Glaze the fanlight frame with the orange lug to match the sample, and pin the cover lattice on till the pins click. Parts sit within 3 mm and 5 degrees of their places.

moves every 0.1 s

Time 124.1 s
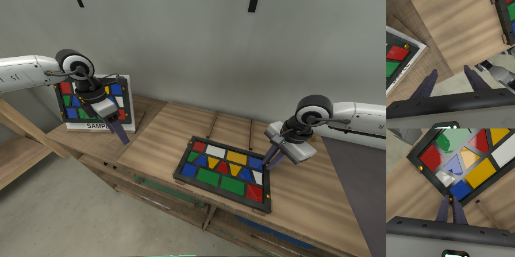C546 R572617311500600500466500594014e627532263 L428598332500600500576500435082e381524274 E500546

hold
hold
R500499500
R501490500
R504479502500500500506
R517477509
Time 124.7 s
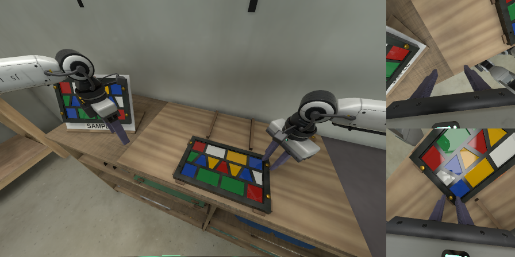C546 R572612311500600500466500594031e627531262 L428598332500600500576500435082e381524274 E500546

R533480518
R545488524
R552495527e504500492
R554499528e502500496
R555500529e499500502
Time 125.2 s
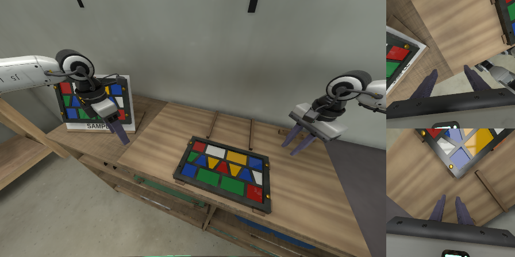C546 R596606324499600500466500594031e630530257 L428598332500600500576500435082e381524274 E500546

R555501529e497501506
R555501529e494500512
R555501529
R554501529
R550504527
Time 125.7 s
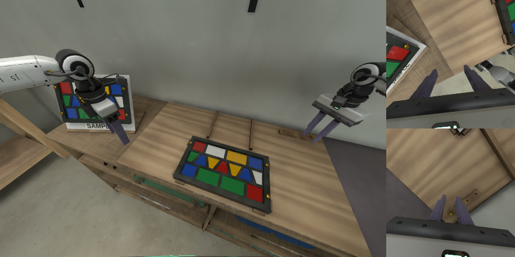C546 R626606339499600499466500594031e626531265 L428598332500600500576500435082e381524274 E500546

R544507524
R531510517
R518512510
R508509505
hold
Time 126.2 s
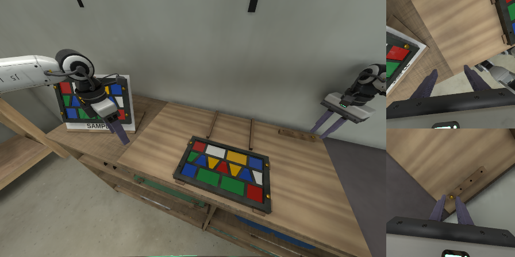C546 R641611347499600499466500594031e618535276 L428598332500600500576500435082e381524274 E500546

hold
hold
R500506501
R500511501
R499513501
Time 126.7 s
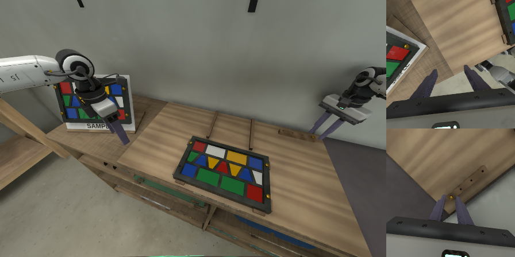C546 R641614347500600500466500594031e618536276 L428598332500600500576500435082e381524274 E500546

R500511502
R500507501
hold
hold
R500500500500500500470
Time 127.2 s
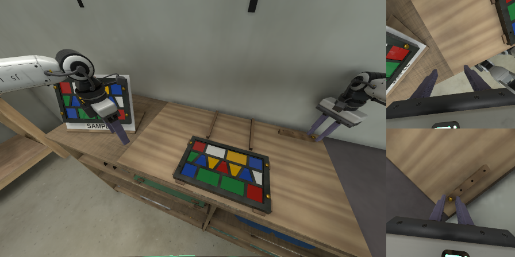C546 R641617347500600500466500594031e617538277 L428598332500600500576500435082e381524274 E500546

hold
R500500500
hold
hold
hold
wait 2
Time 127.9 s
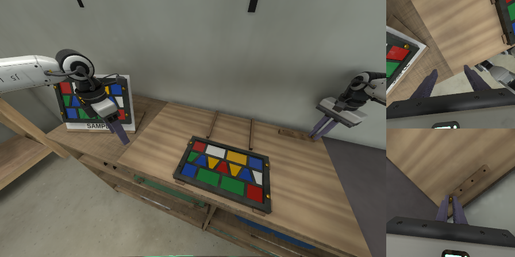C546 R641617347500600500466500594013e617538277 L428598332500600500576500435082e381524274 E500546

R500492500
R500484500
R499478500
R495477499
R480481495
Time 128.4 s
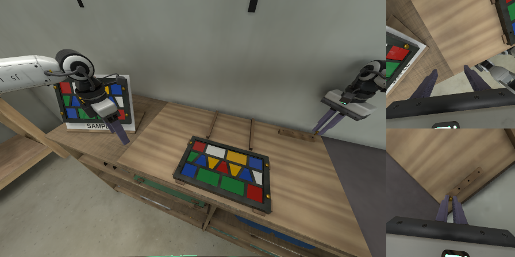C546 R639607347500600500466500594013e618534276 L428598332500600500576500435082e381524274 E500546

R462487490
R449494487e514489480
R443498486
R440500485
R440501485
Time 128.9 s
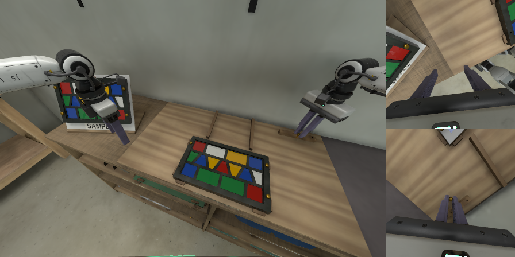C546 R610605340501600500466500594013e625529267 L428598332500600500576500435082e381524274 E500546

R440501486
R440501486e495494506
R439500486
R439500486
R440501486
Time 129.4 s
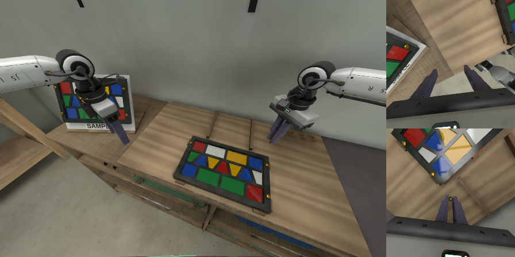C546 R577605332501600500466500594013e621527271 L428598332500600500576500435082e381524274 E500546

R441501485
R440500486e479493522
R440500486
R441500486
R441500485
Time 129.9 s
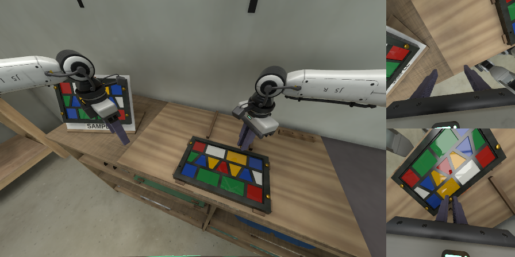C546 R548605325501600500466500594013e609525283 L428598332500600500576500435082e381524274 E500546

R441500486
R441500486e461495523
R441500486e457493521
R441500486
R441500486
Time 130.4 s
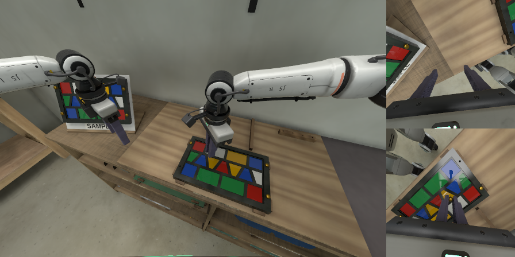C546 R512605316501600500466501594013e585522296 L428598332500600500576500435082e381524274 E500546

R442501486
R446503487
R453505489
R468509492
R482511495
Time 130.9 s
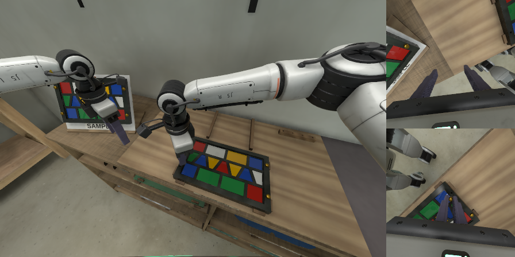C546 R489608311501600500466501594013e562525301 L428598332500600500576500435082e381524274 E500546

R492507499
R498502500
hold
hold
R500503500
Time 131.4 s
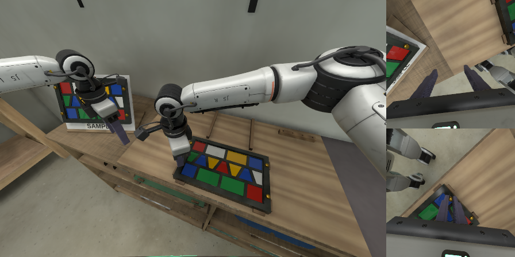C546 R487610310500600500466500594013e560526301 L428598332500600500576500435082e381524274 E500546

R499506501
R499508500
R500508500
R500508500
R500509500
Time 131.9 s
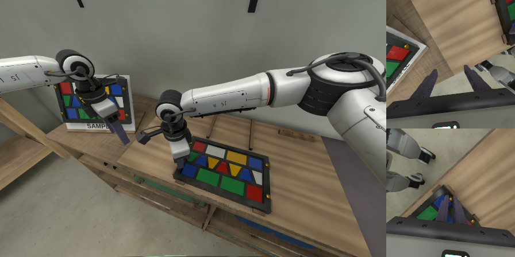C546 R487613310500600500466500594013e559528301 L428598332500600500576500435082e381524274 E500546

R500510501
R500510501
R501511500
R501513500
hold
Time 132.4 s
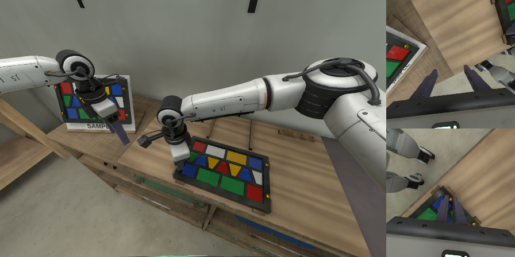C546 R487617311500600500466500594013e559530302 L428598332500600500576500435082e381524274 E500546

hold
R501505501
R501503501
hold
hold
R501502501
R501501501500500500512
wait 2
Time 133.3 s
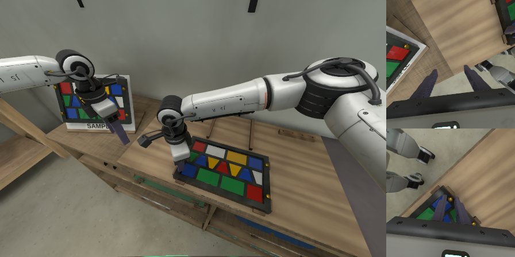C546 R487617311500600500466500594024e559530302 L428598332500600500576500435082e381524274 E500546

hold
R500499500
R500490500
R501478499500500500540
R509469498500500500540
R520466496500500500525e522476495
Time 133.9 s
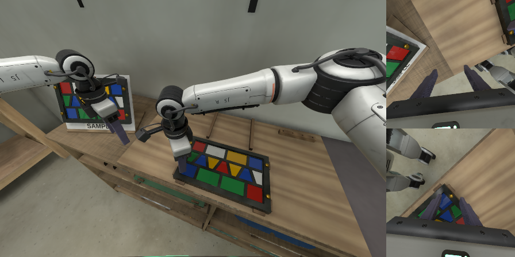C546 R489608310500600500466500594065e562525301 L428598332500600500576500435082e381524274 E500546

R536472492
R549481489
R556488488
R559491487
R560492486
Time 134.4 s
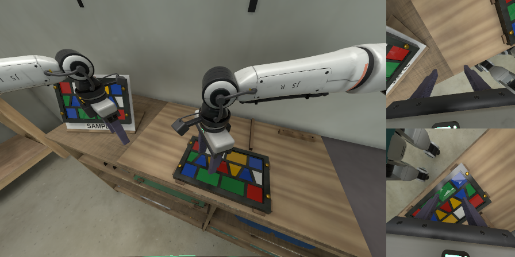C546 R514598304499600501466499594070e588518294 L428598332500600500576500435082e381524274 E500546

R561493486
R561493487e553500464
R561493487e551502458
R561492486e549506452
R561492486
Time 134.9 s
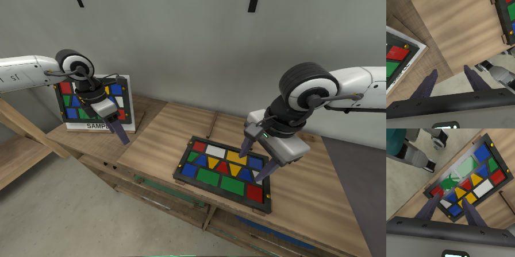C546 R547593297499600501466499594070e619519272 L428598332500600500576500435082e381524274 E500546

R560492487
R560493487
R561493487
R561492487
R557493487
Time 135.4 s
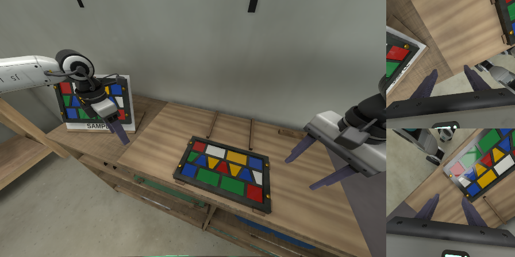C546 R580589290499600501466499594070e636531239 L428598332500600500576500435082e381524274 E500546

R552494488
R539495492
R526497495
R514498498
hold
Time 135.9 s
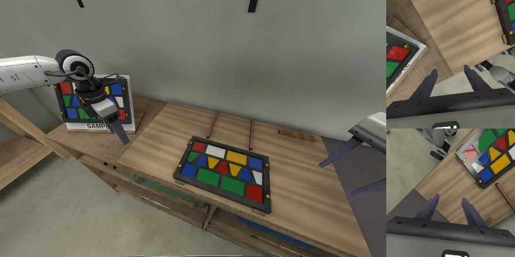C546 R598587286499600500466499594070e638538224 L428598332500600500576500435082e381524274 E500546

hold
hold
hold
hold
hold
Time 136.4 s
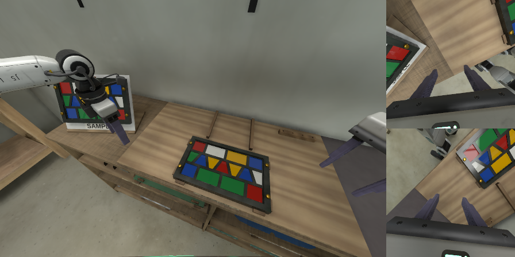C546 R598587286500600500466500594070e638538225 L428598332500600500576500435082e381524274 E500546

hold
hold
hold
hold
hold
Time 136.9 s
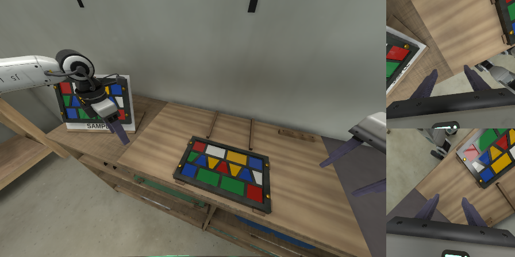C546 R598587286500600500466500594070e638538225 L428598332500600500576500435082e381524274 E500546

done
